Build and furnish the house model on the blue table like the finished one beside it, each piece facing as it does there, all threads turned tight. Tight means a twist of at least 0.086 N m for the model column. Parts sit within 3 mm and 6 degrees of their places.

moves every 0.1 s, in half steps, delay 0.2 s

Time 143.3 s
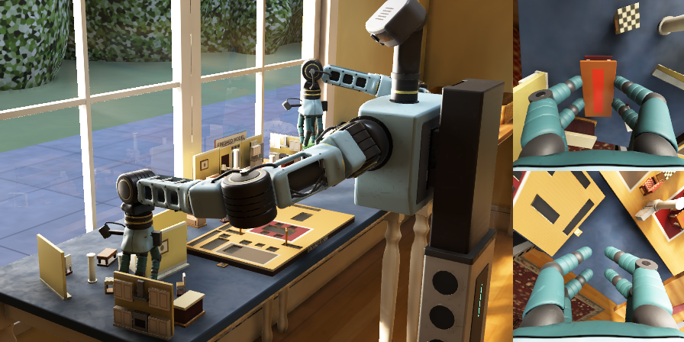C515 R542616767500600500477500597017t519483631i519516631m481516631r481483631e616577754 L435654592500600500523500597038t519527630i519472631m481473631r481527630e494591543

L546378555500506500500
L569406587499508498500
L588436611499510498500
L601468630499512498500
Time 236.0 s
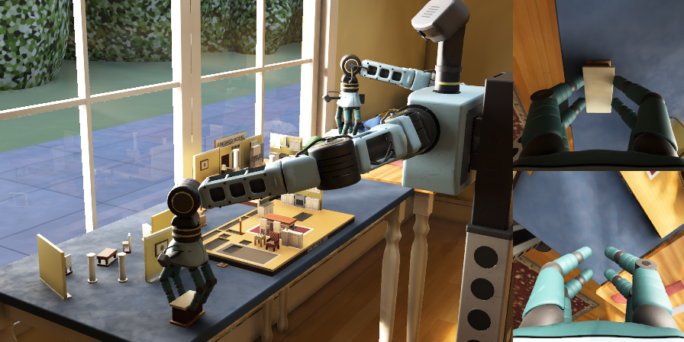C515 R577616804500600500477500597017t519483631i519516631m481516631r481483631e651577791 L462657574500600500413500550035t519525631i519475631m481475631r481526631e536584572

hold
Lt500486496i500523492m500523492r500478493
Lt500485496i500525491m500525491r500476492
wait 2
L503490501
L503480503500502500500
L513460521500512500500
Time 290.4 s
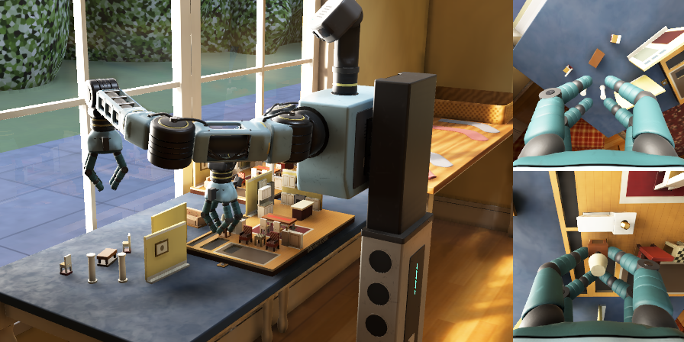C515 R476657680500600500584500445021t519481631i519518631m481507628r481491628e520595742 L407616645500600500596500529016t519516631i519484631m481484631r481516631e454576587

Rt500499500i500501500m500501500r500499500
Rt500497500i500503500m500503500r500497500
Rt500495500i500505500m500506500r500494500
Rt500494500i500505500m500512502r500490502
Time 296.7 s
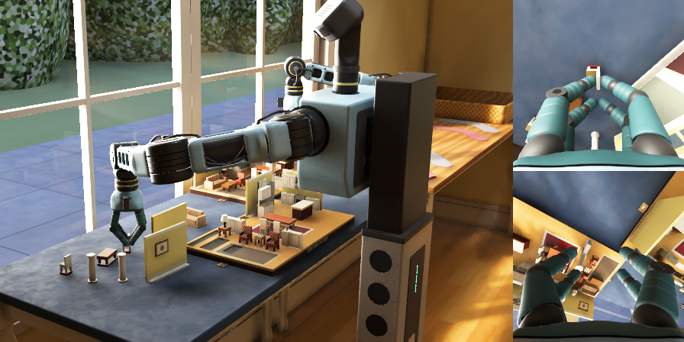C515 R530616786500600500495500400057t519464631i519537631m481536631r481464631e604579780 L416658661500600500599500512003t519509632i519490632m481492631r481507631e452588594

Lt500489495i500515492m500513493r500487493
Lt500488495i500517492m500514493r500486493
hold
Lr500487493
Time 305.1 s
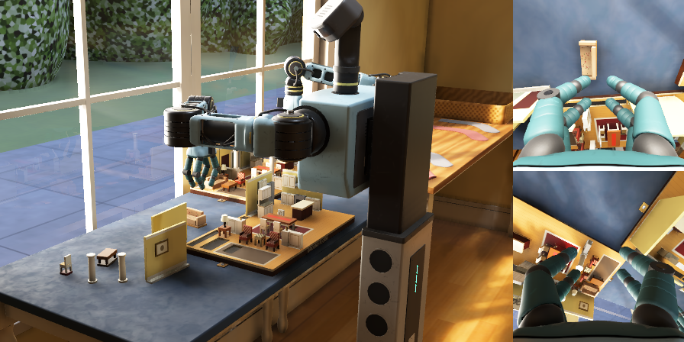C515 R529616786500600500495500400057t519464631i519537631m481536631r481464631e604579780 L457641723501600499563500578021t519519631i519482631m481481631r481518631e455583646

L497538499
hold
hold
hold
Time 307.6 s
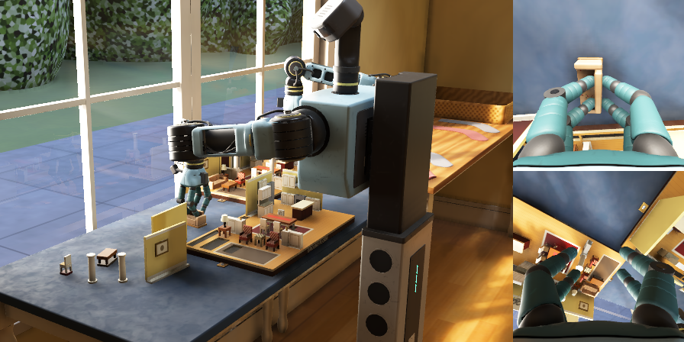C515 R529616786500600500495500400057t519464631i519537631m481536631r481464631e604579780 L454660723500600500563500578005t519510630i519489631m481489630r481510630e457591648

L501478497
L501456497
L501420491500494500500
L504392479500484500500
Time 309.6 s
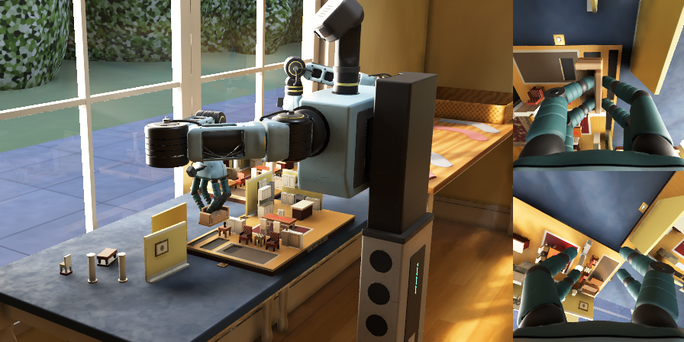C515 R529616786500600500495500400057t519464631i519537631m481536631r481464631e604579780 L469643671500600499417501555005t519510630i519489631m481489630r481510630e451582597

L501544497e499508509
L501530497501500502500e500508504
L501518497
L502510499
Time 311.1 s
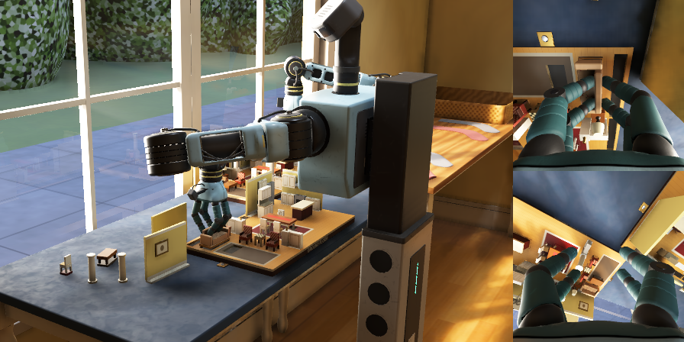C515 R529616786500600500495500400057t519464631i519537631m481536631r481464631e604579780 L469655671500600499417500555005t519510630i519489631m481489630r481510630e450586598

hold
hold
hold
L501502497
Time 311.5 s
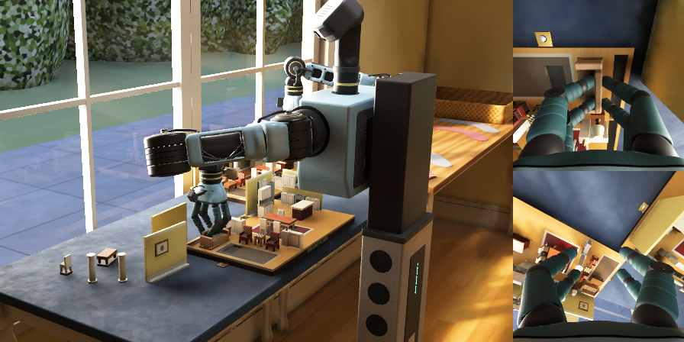C515 R529616786500600500495500400057t519464631i519537631m481536631r481464631e604579780 L469656671500600499417500555005t519510630i519489631m481489630r481510630e450586598

L501506497t500493497i500512495m500511495r500489495
Lt500498499i500504498m500504498r500496498
Lt500501500i500499500m500499500r500501500
Lt500503500i500497500m500497500r500503500
Lt500503500i500497500m500497500r500503500
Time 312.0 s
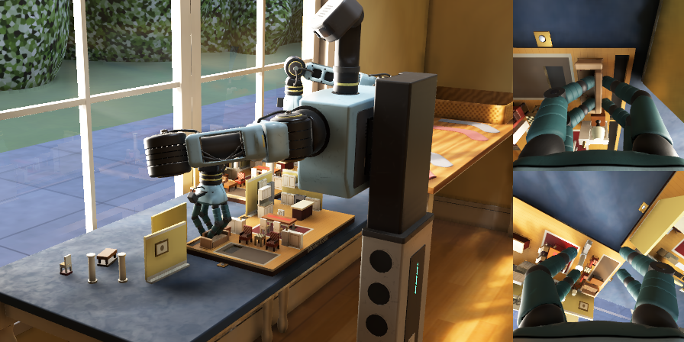C515 R529616786500600500495500400057t519464631i519537631m481536631r481464631e604579780 L469656670500600499417500555006t519511630i519489631m481489630r481511630e451586598

hold
L500500500i500498500
Lt500501500m500499500r500501500
L500496500t500502500m500498500r500502500
L501480497i500499500
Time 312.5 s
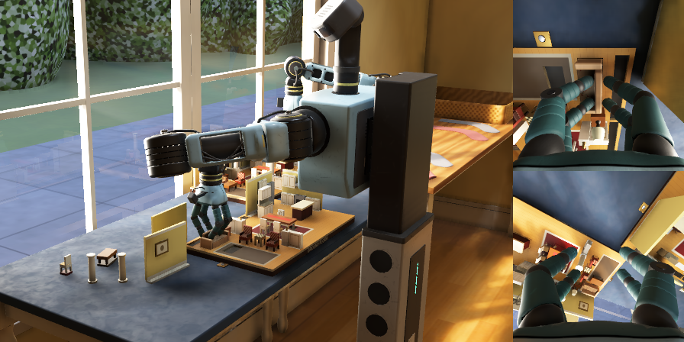C515 R529616786500600500495500400057t519464631i519537631m481536631r481464631e604579780 L469657671500600499417500555013t519514631i519485631m481486631r481514630e450587599

L499458496
L486434493
L466416490
L434412481499498498500
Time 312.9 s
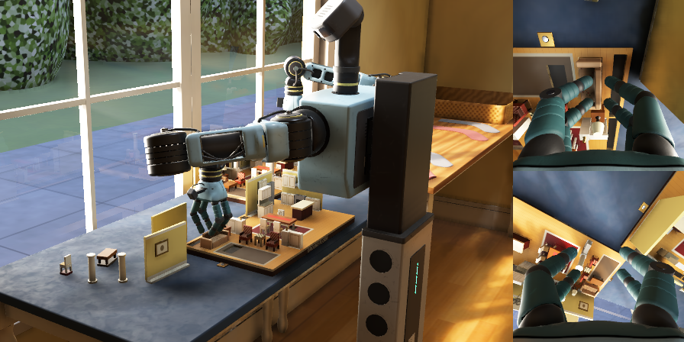C515 R529616786500600500495500400057t519464631i519537631m481536631r481464631e604579780 L468651670500600499417500555016t519516631i519484631m481484631r481516631e451585597

L408416474t500501500i500499500m500499500r500501500
L393428470502498499500
L391440470503498501500
L403456472i500499500
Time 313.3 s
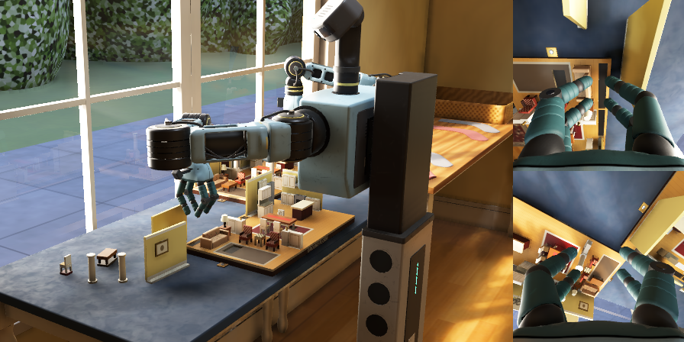C515 R529616786500600500495500400057t519464631i519537631m481536631r481464631e604579780 L455637667501600499416501555017t519517631i519484631m481483631r481516631e453580591

L419470476501498502500
L443488482
L463504489
hold
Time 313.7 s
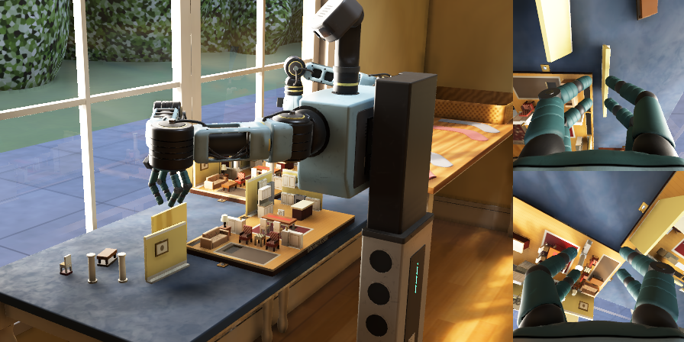C515 R529616786500600500495500400057t519464631i519537631m481536631r481464631e604579780 L441631663501600500416500554018t519517631i519483631m481483631r481517631e454578588

hold
L499502498
hold
hold
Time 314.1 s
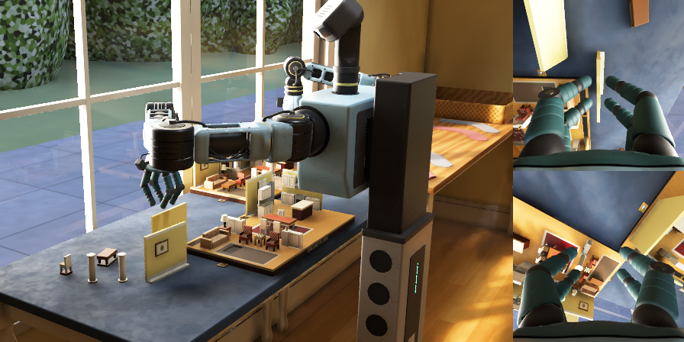C515 R529616786500600500495500400057t519464631i519537631m481536631r481464631e604579780 L438633663500600500416500554018t519517631i519483631m481483631r481517631e454579587

L500518500e500498500
L500536500
L500546500
L500542500
L501528497
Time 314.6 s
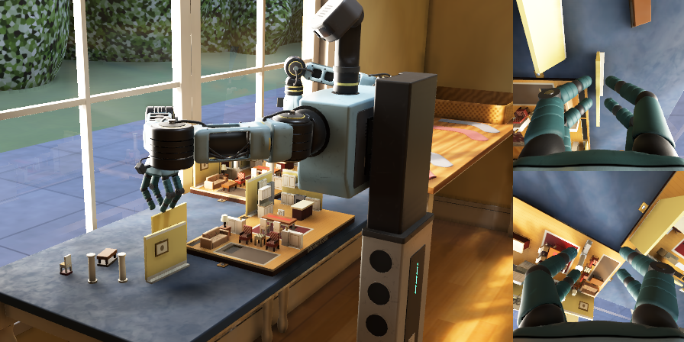C515 R529616786500600500495500400057t519464631i519537631m481536631r481464631e604579780 L438637663500600500416500554018t519517631i519483631m481483631r481517631e454579588

hold
hold
L502500499t500496500i500505500m500504500r500496500
hold
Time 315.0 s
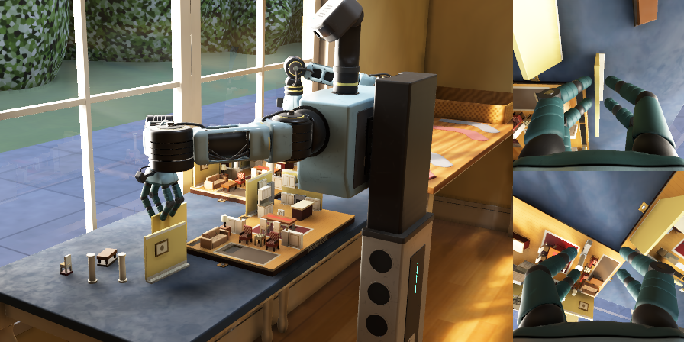C515 R529616786500600500495500400057t519464631i519537631m481536631r481464631e604579780 L438641663500600500416500554018t519517631i519483631m481483631r481517631e454580588

Li500505500
Lt500496500i500505500m500504500r500496500
Lt500496501i500505500m500504501r500496501
Li500505500
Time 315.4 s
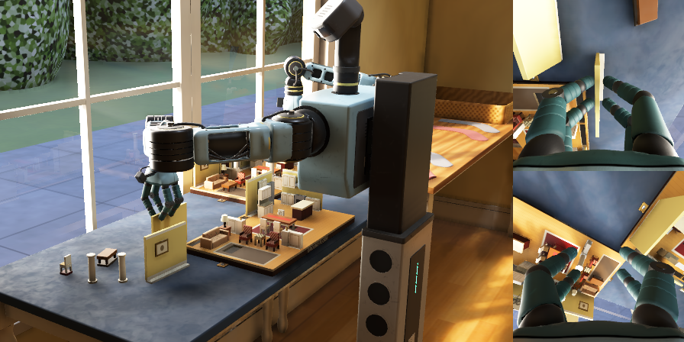C515 R529616786500600500495500400057t519464631i519537631m481536631r481464631e604579780 L438641663500600500416500554009t519513631i519488631m481487631r481513631e454580588

Lt500496500i500503500m500504500r500496500
Lt500501500i500500499m500501500r500495500
Lt500495498i500507497m500507497r500494497
Lt500489495i500517492m500516492r500485493
Lt500483491i500525486m500525486r500477486
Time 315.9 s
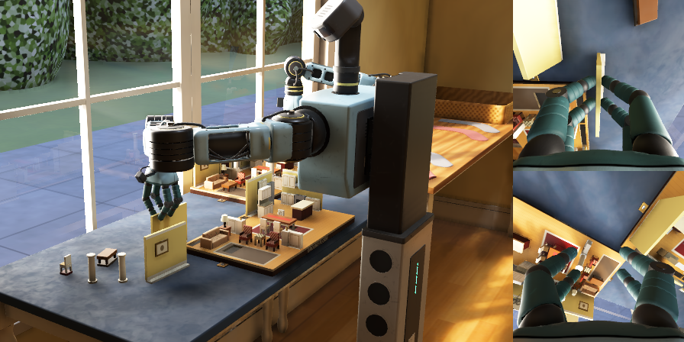C515 R529616786500600500495500400057t519464631i519537631m481536631r481464631e604579780 L438641663500600500416500554006t519511632i519489632m481489632r481510632e454580588

Lt500483491i500526485m500526485r500476486
Lm500525486
hold
hold
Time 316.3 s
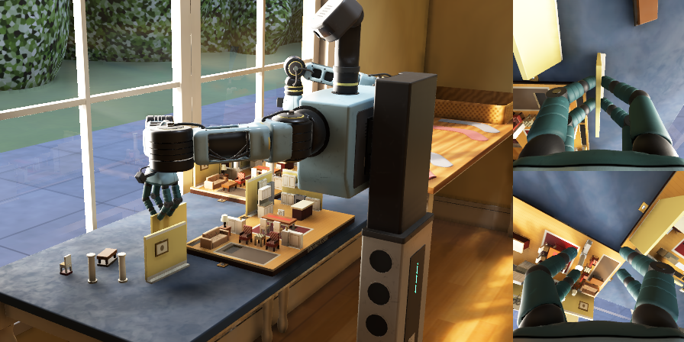C515 R529616786500600500495500400057t519464631i519537631m481536631r481464631e604579780 L438641663500600500416500554001t519508630i519491631m481491631r481508631e454580588

L501480497
L502458499500502500500
L509422507500514500500
L518398519500532500500
L536394537500564500500
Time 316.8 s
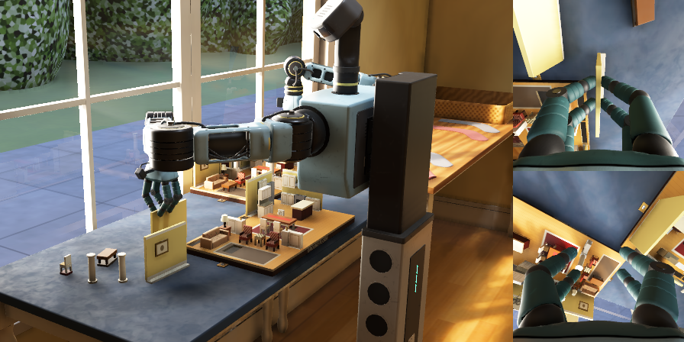C515 R529616786500600500495500400057t519464631i519537631m481536631r481464631e604579780 L438635663500600500417500555001t519508630i519491631m481491631r481508631e454579588

L551408553500594500500
L564432563500614500500e481472566
L568452568499624498500e483472569
L569464571499626498500
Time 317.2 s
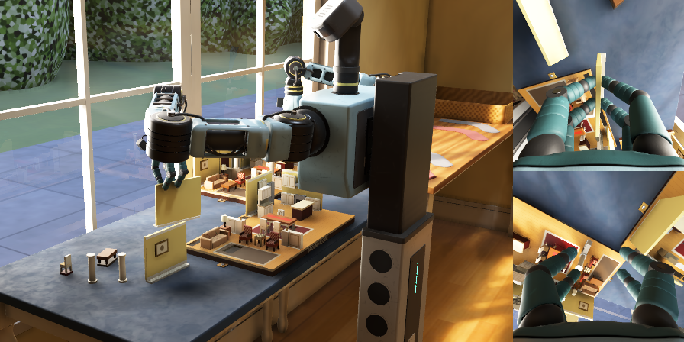C515 R529616786500600500495500400057t519464631i519537631m481536631r481464631e604579780 L445620671499600500449500586001t519508630i519491631m481491631r481508631e452574595

L569470569500626500500
L569474571502628499500
L569474569502628499500
L569474569501628497500
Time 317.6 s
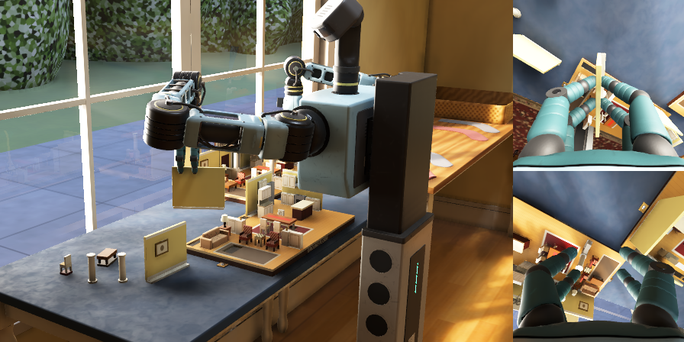C515 R529616786500600500495500400057t519464631i519537631m481536631r481464631e604579780 L456614683499600500519501598001t519508630i519491631m481491631r481508631e449571608

L569474569499626498500
L569474569500626500500
L569474569502628499500
L569474569502628499500e518488588
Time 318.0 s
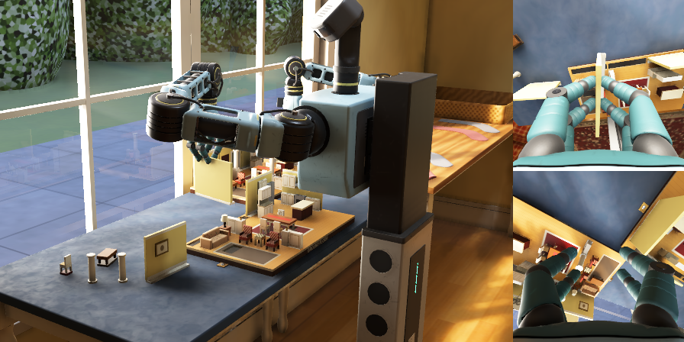C515 R529616786500600500495500400057t519464631i519537631m481536631r481464631e604579780 L468610695500600499580501560001t519508630i519491631m481491631r481508631e449569622

L568474568501626497500e523486585
L565480565502620499500e527480579
L558486559502610499500e529474568
L549502547502592499500e524486555
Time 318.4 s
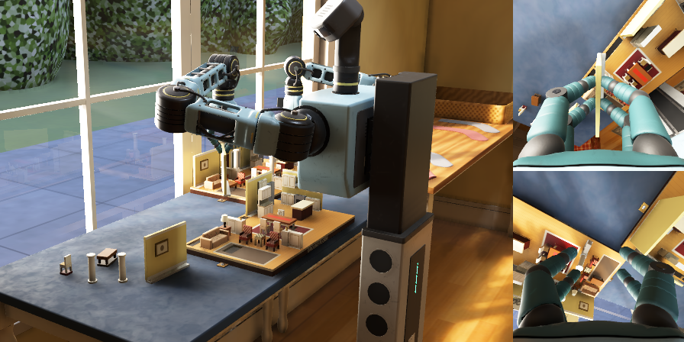C515 R530616786500600500495500400057t519464631i519537631m481536631r481464631e604579780 L479606707500600499600500492001t519508630i519491631m481491631r481508631e452567637

L538518535500570500500e519498542
L523550521500544500500
L510578509
L503600501
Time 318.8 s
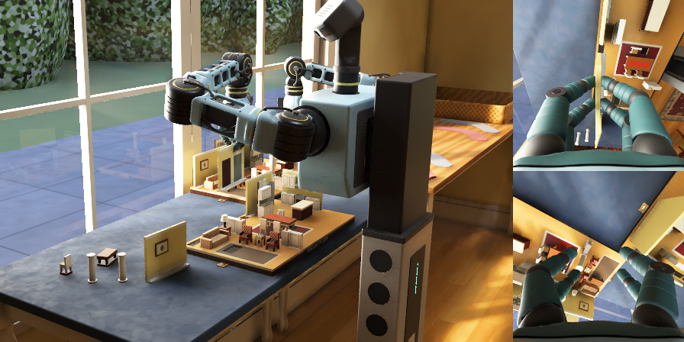C515 R530616786500600500495500400057t519464631i519537631m481536631r481464631e604579780 L486609714500600499586500449001t519508630i519491631m481491631r481508631e456566645

L501608497
L500600496
L502586495t500485493
L500560496
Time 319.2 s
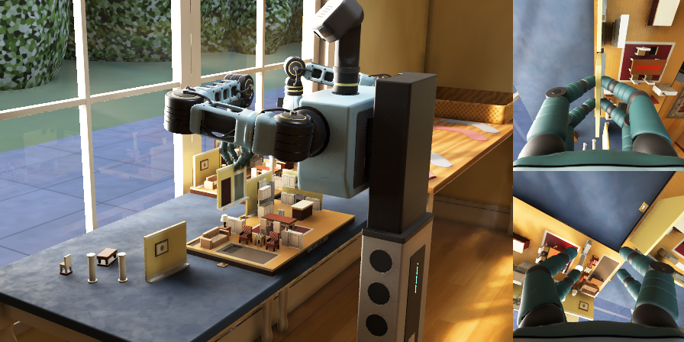C515 R529616786500600500495500400057t519464631i519537631m481536631r481464631e604580780 L486626715500600499584500446001t519508630i519491631m481491631r481508631e455574645

L501538497
L501520497
L501510497
hold
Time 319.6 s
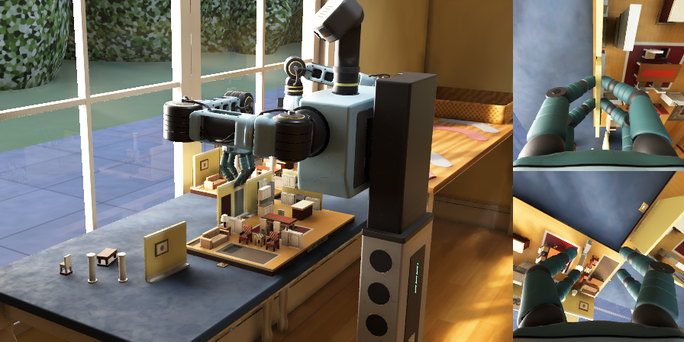C515 R530616786500600500495500400057t519464631i519537631m481536631r481464631e604580780 L486634715500600499585500447001t519508631i519491631m481491631r481508631e454578645

L501502497
hold
hold
hold
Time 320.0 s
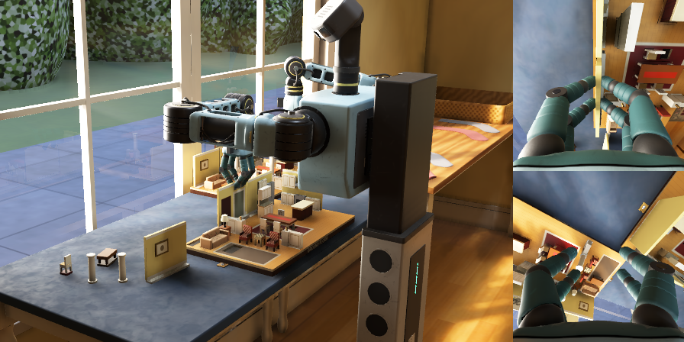C515 R530616786500600500495500400057t519464631i519537631m481536631r481464631e604580780 L486635715500600500585500447001t519508631i519491631m481491631r481508631e454578645

L503500503
L503504507501500502500
L503504507
L501504504
L502504499
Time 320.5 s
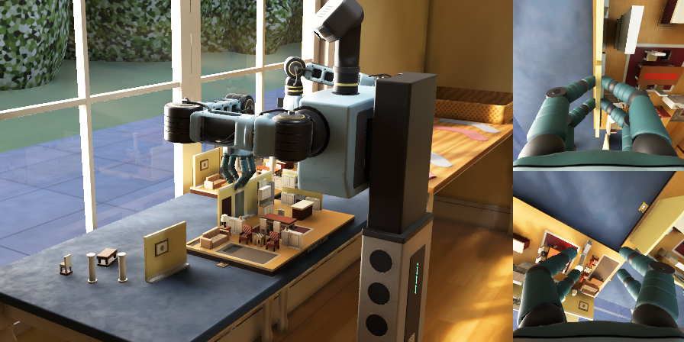C515 R530616786500600500495500400057t519464631i519537631m481536631r481464631e604580780 L486636716499600500585500447001t519508631i519491631m481491631r481508631e455578646

L501504497
L501504497
L501504497
hold
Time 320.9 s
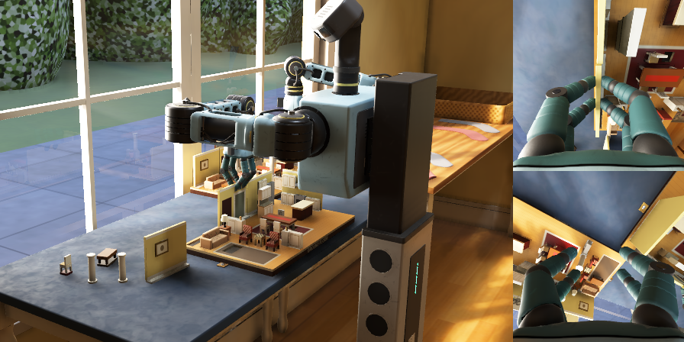C515 R529616786500600500495500400057t519464631i519537631m481536631r481464631e604580780 L486636716499600500585501447001t519508631i519491631m481491631r481508631e455579646

hold
hold
L501502497
L501504497t500489495i500520489m500519490r500482490
Lt500496498i500507497m500507497r500494497
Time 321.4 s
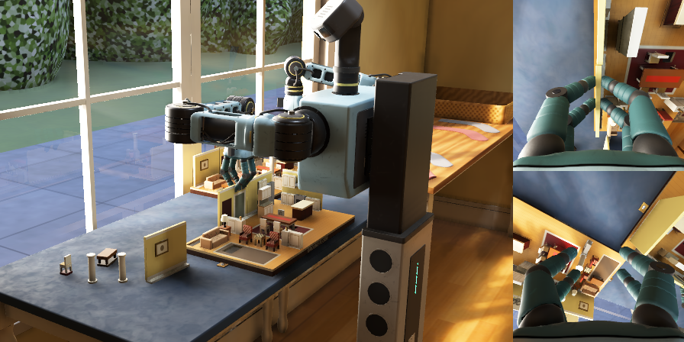C515 R530616786500600500495500400057t519464631i519537631m481536631r481464631e604580780 L487637716499600500585501447001t519508631i519491631m481491631r481508631e455579646

L499502498t500501500i500499500m500499500r500501500
Lt500503500i500497500m500497500r500503500
Lt500504500i500496500m500496500r500504500
hold
Li500497500
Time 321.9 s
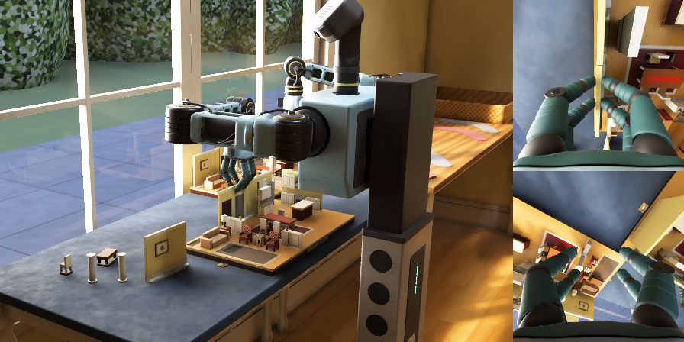C515 R530616786500600500495500400057t519464631i519537631m481536631r481464631e604580780 L486638716499600500585501447006t519511631i519489631m481489631r481511631e455579647

Lr500502500
L500496496t500501500m500499500
L500480496
L501464497
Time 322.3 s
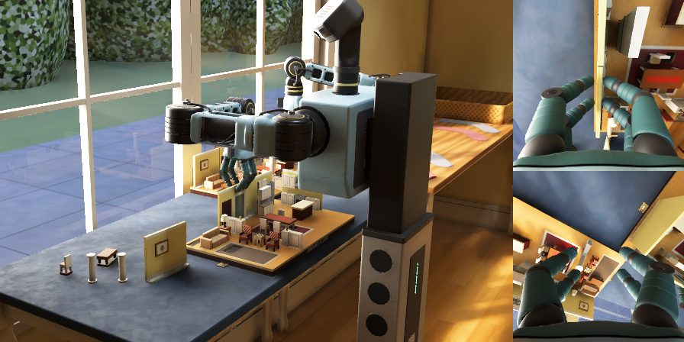C515 R530616786500600500495500400057t519464631i519537631m481536631r481464631e604580780 L486638716499600500585501447012t519514631i519486631m481486631r481514631e455579646

L501452497
L501452497
L501466497
hold
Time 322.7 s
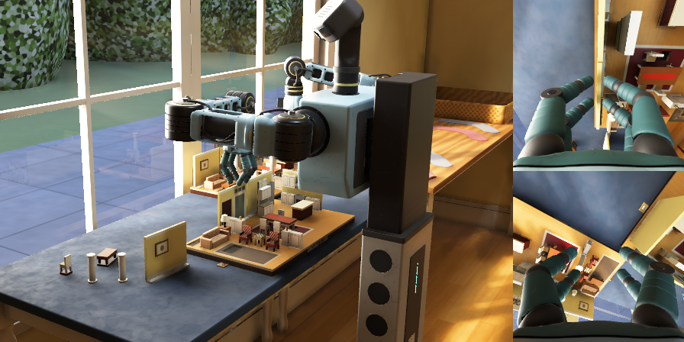C515 R530616786500600500495500400057t519464631i519537631m481536631r481464631e604580780 L487631716499600500585501447013t519514631i519486631m481486631r481514631e455576646

L501494497
hold
hold
B500503500
B500512500
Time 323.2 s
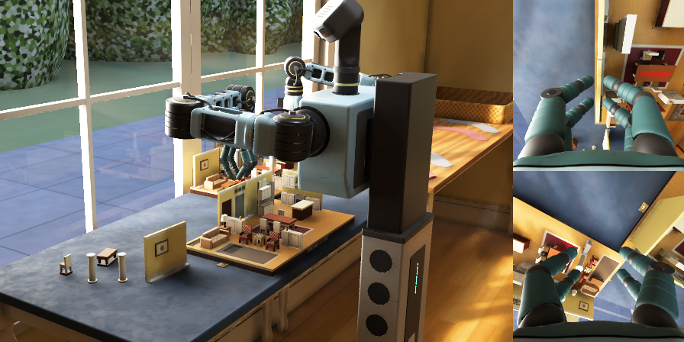C515 R529616786500600500495500400057t519464631i519537631m481536631r481464631e604580780 L486629716499600500585501447013t519514631i519486631m481486631r481514631e455575646

B499526500
B499540500
B499551500
B499559500
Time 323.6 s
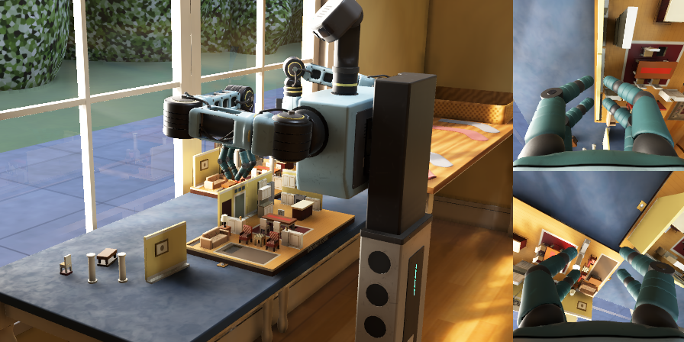C515 R526617781499600499495499400057t519464631i519537631m481536631r481464631e598580772 L483629711499600499584501446013t519514631i519486631m481486631r481514631e450575638

B499563500
B499564500
B499562500
B499557500
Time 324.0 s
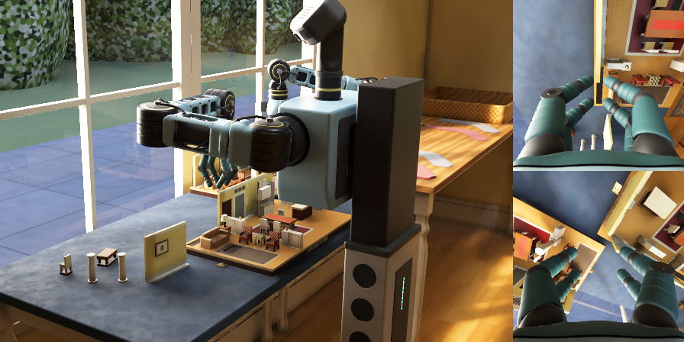C515 R512616759500600500495500400057t519464631i519537631m481536631r481464631e585580750 L469629689499600500585501447013t519514631i519486631m481486631r481514631e436575617

B500549500
B500538500
B500525500
B499511500
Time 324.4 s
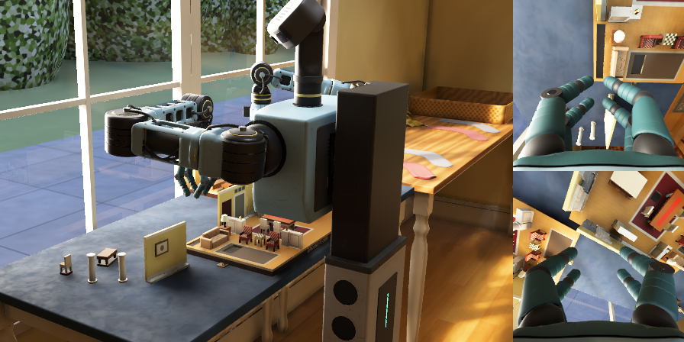C515 R500616739500600500495500400057t519464631i519537631m481536631r481464631e574580732 L457629669499600500585501447013t519514631i519486631m481486631r481514631e425575599

hold
hold
hold
hold
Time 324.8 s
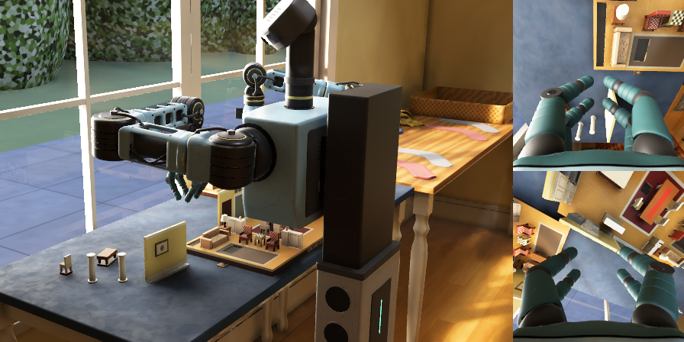C515 R498616736500600500495500400057t519464631i519537631m481536631r481464631e572580730 L455629666499600500585501447013t519514631i519486631m481486631r481514631e424575597

hold
hold
hold
hold
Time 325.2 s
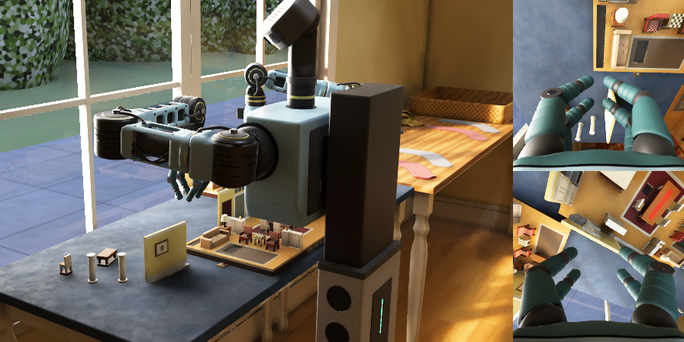C515 R498616736500600500495500400057t519464631i519537631m481536631r481464631e572580730 L455629666499600500585501447013t519514631i519486631m481486631r481514631e424575596

L487490490
L470482480
L434486460500498500500
L403500442500496500500t500502500i500498500m500498500r500502500
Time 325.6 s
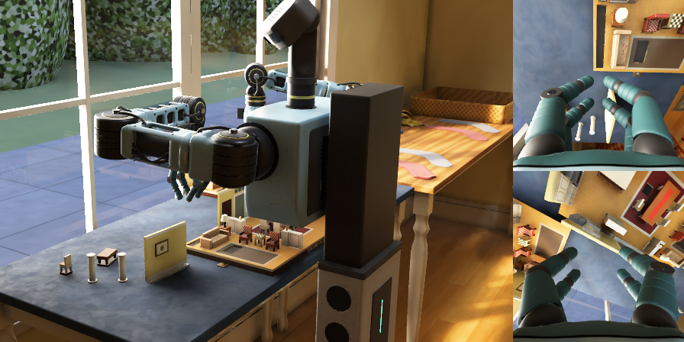C515 R498616736500600500495500400057t519464631i519537631m481536631r481464631e572580730 L454628666499600500584501446013t519514631i519486631m481486631r481514631e423575595

L373518426500494500500
L359530416500494500500
L351536413500494500500
L348538412
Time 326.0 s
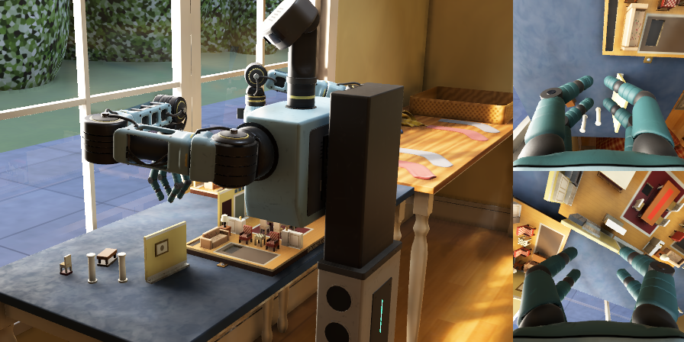C515 R498616736500600500495500400057t519464631i519537631m481536631r481464631e572580730 L438629657499600500586501448016t519516631i519484631m481484631r481516631e418577580

L348540410500496500500
L348540410500494500500
L350542411
L356544415498494501500
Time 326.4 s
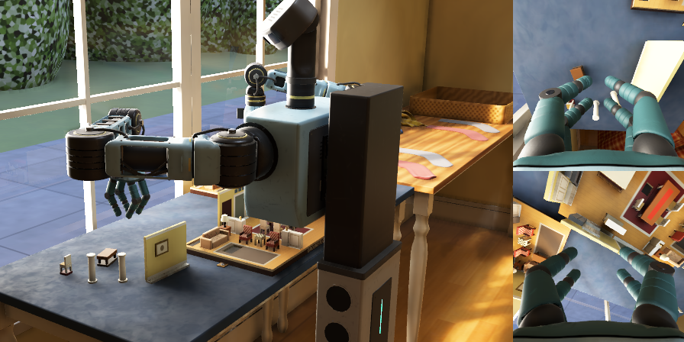C515 R498616736500600500495500400057t519464631i519537631m481536631r481464631e572580730 L413635643500600501587500451017t519516631i519484631m481484631r481516631e416580564

L373546424
L393548437499496503500
L429548457
L460544475
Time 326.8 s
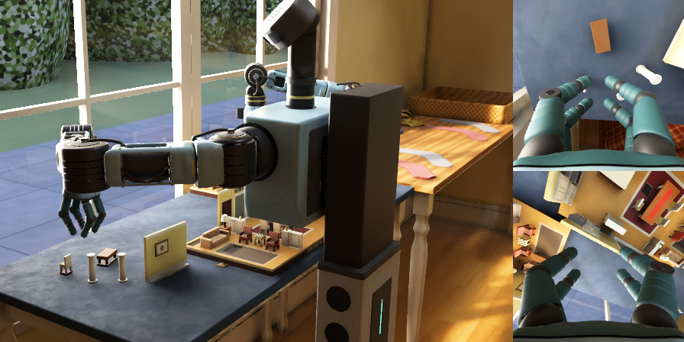C515 R498616736500600500495500400057t519464631i519537631m481536631r481464631e572580730 L390643629501600500588499453017t519516631i519484631m481484631r481516631e417583557

L483530490
hold
hold
hold
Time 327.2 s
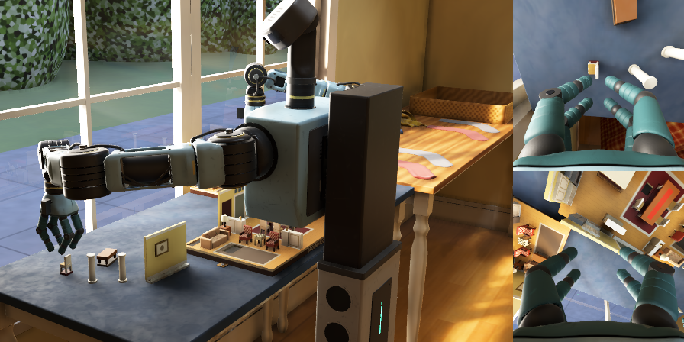C515 R498616736500600500495500400057t519464631i519537631m481536631r481464631e572580730 L382649625500600500589500454017t519516631i519484631m481484631r481516631e417585557

hold
L501518502
L501536504500498500500e499508513
L501546504
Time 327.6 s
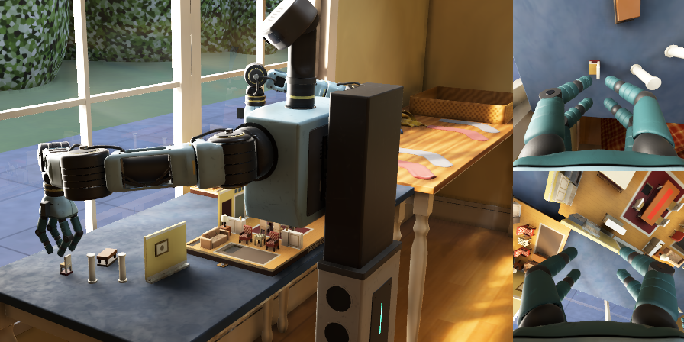C515 R498616736500600500495500400057t519464631i519537631m481536631r481464631e572580730 L382650625500600500589500454017t519516631i519484631m481484631r481516631e417586557

L501540502
L502526499
hold
L501504497
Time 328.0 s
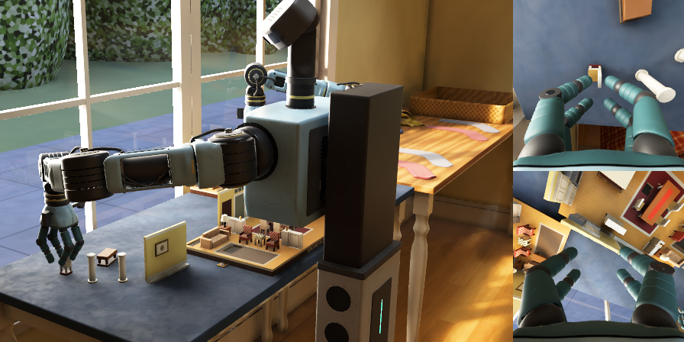C515 R498616736500600500495500400057t519464631i519537631m481536631r481464631e572579730 L382657626500600500589500455017t519516631i519484631m481484631r481516631e417587559

L501500497t500496500i500505500m500505500r500495500
hold
Lt500496500i500505500m500505500
Lt500496500i500505500m500505500r500495500
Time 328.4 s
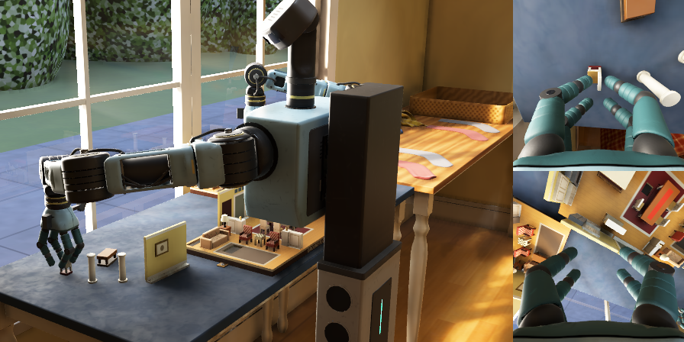C515 R498616736500600500495500400057t519464631i519537631m481536631r481464631e572579730 L382658626500600500589500455011t519514631i519487631m481487631r481513631e417588559

Lt500496500i500505500m500505500r500495500
Lt500496500i500505500m500505500r500495500
Lt500495500i500505500m500505500r500495500
Lt500498499i500504498m500502499r500498499
